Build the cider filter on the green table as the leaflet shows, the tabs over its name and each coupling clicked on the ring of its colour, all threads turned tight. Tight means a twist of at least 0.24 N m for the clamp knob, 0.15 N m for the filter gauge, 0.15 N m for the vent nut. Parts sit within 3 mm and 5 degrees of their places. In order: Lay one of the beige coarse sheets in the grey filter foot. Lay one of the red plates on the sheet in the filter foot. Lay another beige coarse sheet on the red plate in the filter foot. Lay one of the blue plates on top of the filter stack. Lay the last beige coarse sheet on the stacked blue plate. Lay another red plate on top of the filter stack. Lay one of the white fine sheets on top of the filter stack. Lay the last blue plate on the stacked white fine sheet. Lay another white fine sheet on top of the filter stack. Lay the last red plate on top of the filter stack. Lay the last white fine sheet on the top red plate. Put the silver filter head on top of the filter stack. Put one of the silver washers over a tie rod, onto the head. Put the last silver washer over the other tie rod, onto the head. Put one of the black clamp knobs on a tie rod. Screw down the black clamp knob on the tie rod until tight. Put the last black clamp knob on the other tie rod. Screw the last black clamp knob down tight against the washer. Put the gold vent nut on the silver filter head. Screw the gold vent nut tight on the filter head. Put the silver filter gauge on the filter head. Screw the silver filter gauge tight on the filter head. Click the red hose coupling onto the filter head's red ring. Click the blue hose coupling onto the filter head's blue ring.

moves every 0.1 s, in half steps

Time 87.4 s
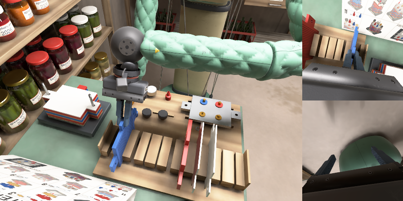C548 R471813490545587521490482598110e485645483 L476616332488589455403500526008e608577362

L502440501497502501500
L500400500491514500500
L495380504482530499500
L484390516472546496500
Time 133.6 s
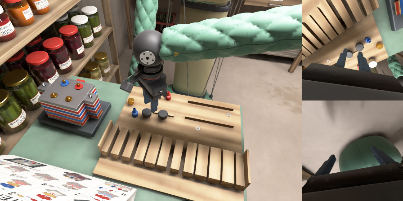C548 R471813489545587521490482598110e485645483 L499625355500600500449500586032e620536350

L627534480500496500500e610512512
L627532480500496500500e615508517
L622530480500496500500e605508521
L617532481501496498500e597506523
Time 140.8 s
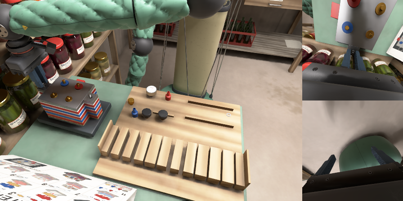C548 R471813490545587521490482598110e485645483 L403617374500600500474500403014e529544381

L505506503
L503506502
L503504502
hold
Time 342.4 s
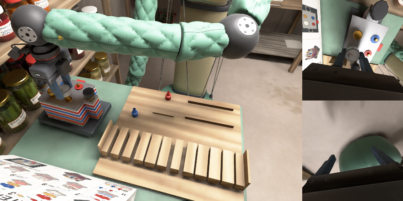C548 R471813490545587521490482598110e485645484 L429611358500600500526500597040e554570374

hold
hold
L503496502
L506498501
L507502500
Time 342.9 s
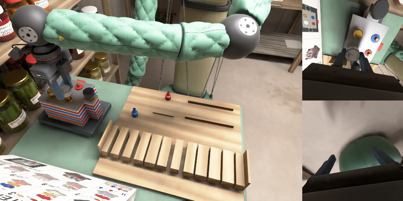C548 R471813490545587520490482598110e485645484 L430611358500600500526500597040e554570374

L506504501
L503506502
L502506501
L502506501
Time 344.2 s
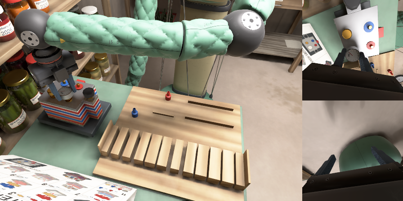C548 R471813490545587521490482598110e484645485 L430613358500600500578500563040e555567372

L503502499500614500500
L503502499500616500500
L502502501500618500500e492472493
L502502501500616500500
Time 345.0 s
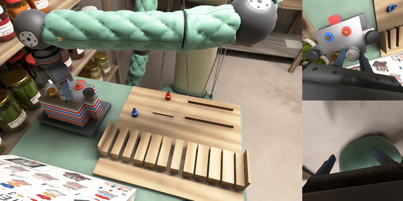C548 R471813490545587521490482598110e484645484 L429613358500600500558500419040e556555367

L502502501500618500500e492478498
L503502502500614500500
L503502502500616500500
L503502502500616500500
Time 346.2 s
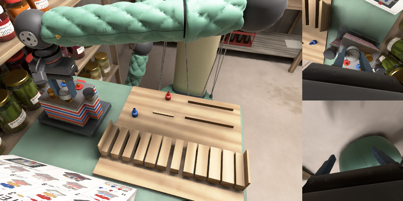C548 R471813490545587520490482598110e485645484 L430613358500600500403500524040e555544364

L503502502500616500500
L503502502500618500500e491494504
L503502502500614500500
L503502502500596500500
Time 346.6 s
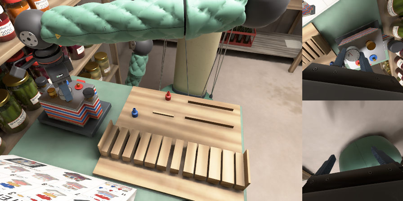C548 R471813490545587520490482598110e485645483 L430613358500600500450500587040e555542364

L503502502500576500500
L503502502500542500500
hold
hold
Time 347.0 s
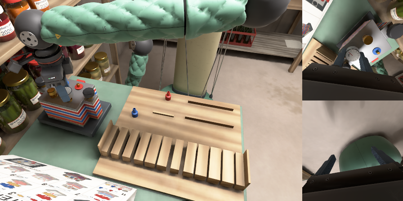C548 R471813490545587520490482598110e485645483 L430613358500600500473500596040e555541364

hold
L503496502
hold
hold
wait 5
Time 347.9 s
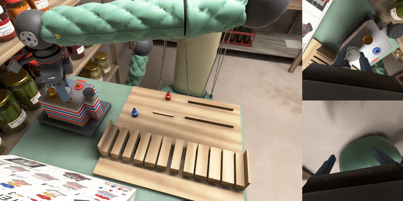C548 R471813490545587520490482598110e485645483 L430613358500600500473500596040e555541364

L503498502500476500511
L503502502500446500500
L503502502500416500500
L502500501500398500500e488516509
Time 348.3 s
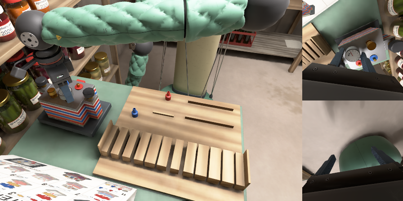C548 R471813490545587520490482598110e485645483 L430614358500600500436500577051e556544364

L502498501500390500500
L501496503500384500500
L501498503500384500500e490518510
L502496501500384500500
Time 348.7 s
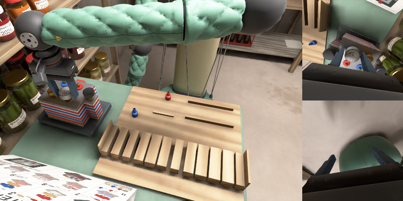C548 R471813490545587521490482598110e485645483 L429614358500600500400500506051e555546365

L503496499498386499500
L503498502500386500500e488520509
L502496501500384500500
L503496499500386500500
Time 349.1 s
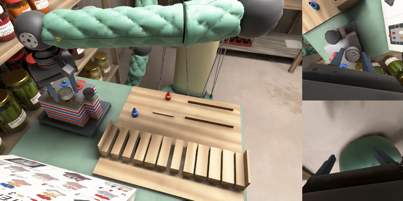C548 R471813490545587520490482598110e485645483 L429614358500600500427500431051e556549365

L503496502500386500500
L503498502500386500500e490520510
L503498502498384499500
L503496499498386499500
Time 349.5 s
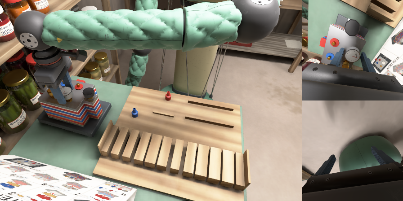C548 R471813490545587520490482598110e485645483 L429614358501600500501500400051e556553366

L502496501500386500500e490524513
L503498499499386502500
L503496502499384502500
L504498500500384500500e490524513
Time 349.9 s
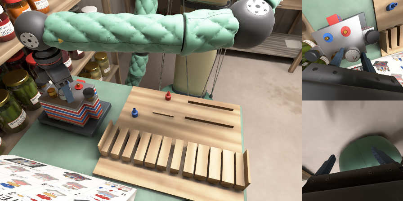C548 R471813490545587520490482598110e485645483 L429614358500600500572500431051e556558368

L503496502500386500500
L503496502500384500500
L503496502500384500500e490528517
L504498500500386500500
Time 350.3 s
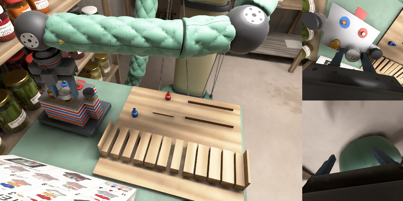C548 R471813490545587521490482598110e485645483 L429614358500600500600500506051e555563370

L503498502500384500500
L503498502499386502500e488528516
L503496502498384499500
L503496502500390500500
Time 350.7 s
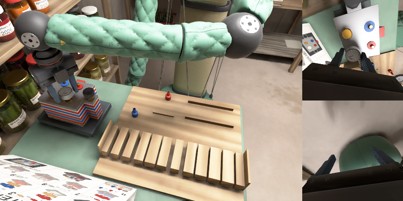C548 R471813490545587520490482598110e485645483 L430614358500600500565500576051e555569372

L502498504500406500500e486526520
L503498502500426500500
L503496502498458499500
L503498502499488502483
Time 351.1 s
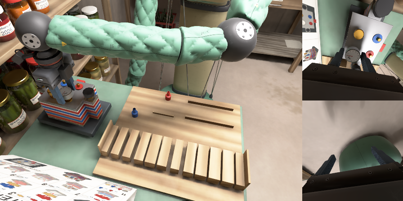C548 R471813490545587520490482598110e485645483 L430614358500600500526500597051e554573375

L502494501499524502500
L503496499500552500500
L502494501500582500500e493468489
L502494501500604500500
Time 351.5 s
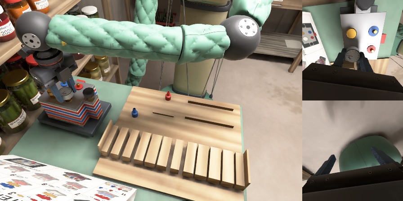C548 R471813490545587521490482598110e485645483 L430614358500600500563500578041e555571374

L502494501500616500500
L502494501500618500500e493466489
L502494501500616500500
L502494501500614500500
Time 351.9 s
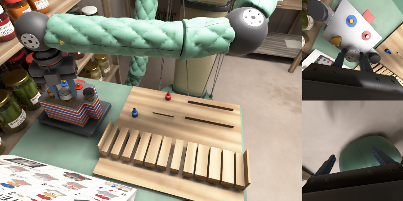C548 R471813490545587521490482598110e485645483 L430614358500600500600500507041e556564370

L502494501500614500500e492470493
L503494502500618500500
L503494502500616500500
L503494502500616500500e490476497
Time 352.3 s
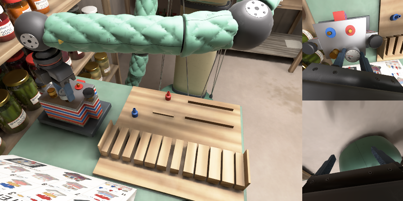C548 R471813490545587520490482598110e485645483 L429614358500600500573500432041e556559368

L503494502500614500500
L503494502500614500500
L503494502500616500500e489478499
L503494502500616500500
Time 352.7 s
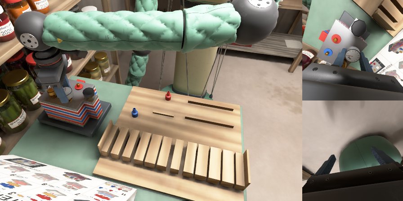C548 R471813490545587520490482598110e485645483 L429614358500600500501500400041e556554367

L503494502500614500500
L503494502500614500500e490482501
L503494502500614500500
L504494500500616500500
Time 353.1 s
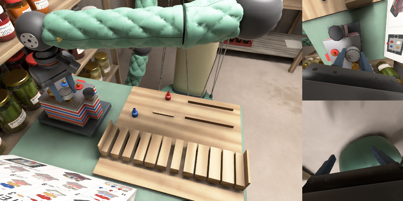C548 R471813490545587521490482598110e485645483 L429614358500600500428500431041e556550366

L504494500500616500500e487488502
L504494500500614500500
L504494500500616500500e487484502
L504494500500616500500
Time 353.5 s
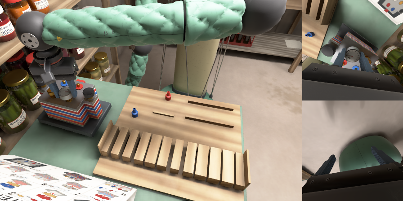C548 R471813490545587521490482598110e485645483 L430614359500600500400500505041e556547365

L503494499500616500500
L503494499500614500500e486490504
L503494499500614500500
L503494499500614500500
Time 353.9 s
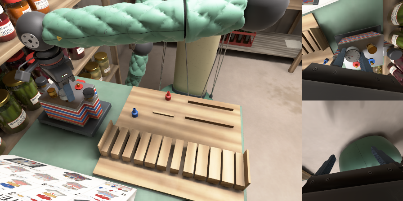C548 R471813490545587520490482598110e485645483 L430614358500600500435500576041e556544364

L503494499500596500500e488494505
L503494499500572500500
L502494501500542500500
hold
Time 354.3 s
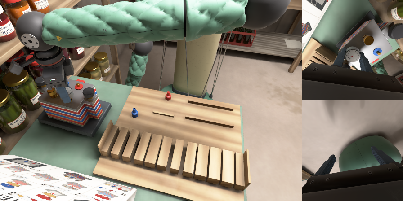C548 R471813490545587521490482598110e485645483 L430614358500600500474500596041e556542364

hold
hold
L502494501500474500510
L502494501500446500500
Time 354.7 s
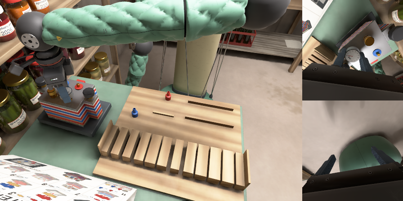C548 R471813490545587520490482598110e485645483 L430614358500600500464500593044e556543364

L502494501500416500500e489510507
L502498504500394500500
L502498504500384500500
L502498504500386500500e488518509
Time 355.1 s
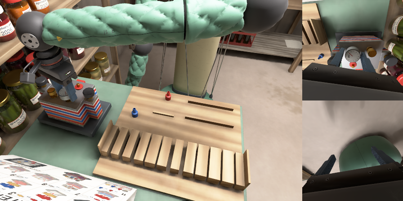C548 R471813490545587521490482598110e485645483 L430614358500600500411500545051e556545364

L502496501500386500500
L502496501500386500500
L503496502500388500500e488520509
L503496502500386500500
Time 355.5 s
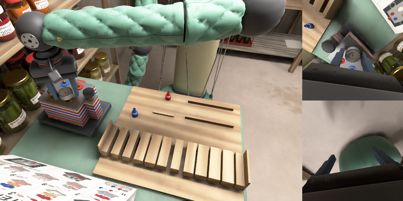C548 R471813490545587520490482598110e485645483 L430614358500600500406500466051e556547365

L502496501500384500500
L502498501500386500500e487518511
L502496501500384500500
L502496501500384500500
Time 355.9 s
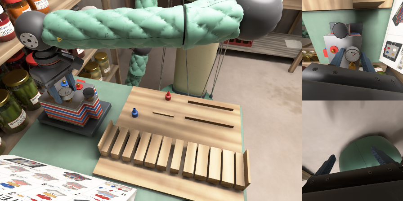C548 R471813490545587521490482598110e485645484 L429614358500600500460500409051e556550366

L503498502500384500500e489524512
L503498499500384500500
L503496499500384500500
L504498500500382500500e489524512
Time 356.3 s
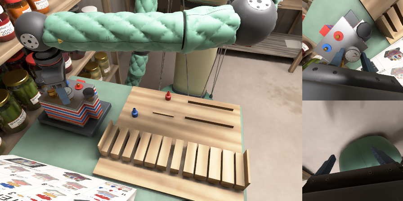C548 R471813490545587521490482598110e485645484 L429614358500600500539500408051e556555367

L503496502500386500500
L504496500500386500500
L503496502500386500500e489524515
L503496502500386500500
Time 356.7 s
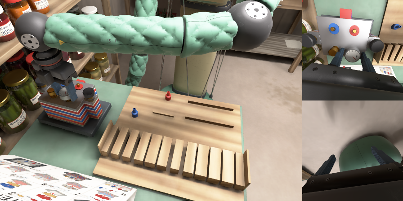C548 R471813490545587521490482598110e485645483 L429614358500600500594500465051e556560369

L503494502500384500500
L503500502500384500500e488530516
L504498500498384499500
L504496500498386499500
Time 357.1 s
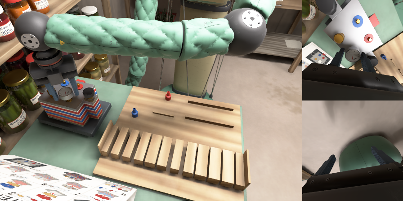C548 R471813489545587520490482598110e485645483 L430614358501600500589499545051e555565371

L502496504499384502500e489530519
L502496504499390502500
L503496502500404500500
L503498502500426500500e487518515
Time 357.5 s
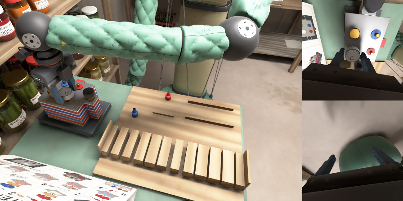C548 R471813490545587520490482598110e485645483 L430614358500600500537500593051e555572374

L502496501500460500500
L503498502500488500483
L503496502500522500500
L503496502499552502500
